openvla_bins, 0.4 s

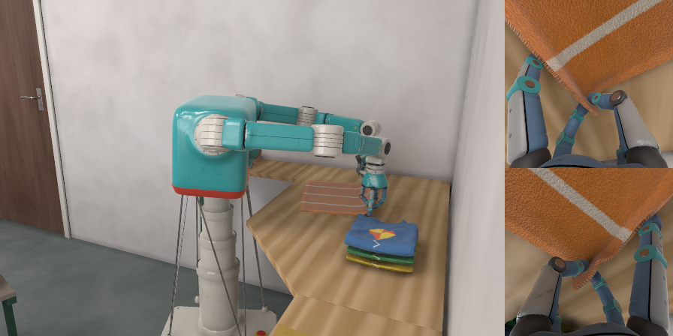R 420 134 1447, 0 96 27, 92 11 -38, 0, tips 0 -9 120, 85 0 118, 0 4 118, -83 0 119. L 483 46 1749, 0 96 28, -100 1 -4, 0, tips 0 7 120, 75 0 121, 0 -5 119, -83 0 119. Base. Camera 564, 0 -96 -28

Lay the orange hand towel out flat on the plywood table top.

134 137 130 126 128 129 0 128 128 128 128 128 128 128 128 128 128 128 128 134 137 129 129 128 128 0 128 128 128 128 128 128 128 128 128 128 128 128 128 128 128
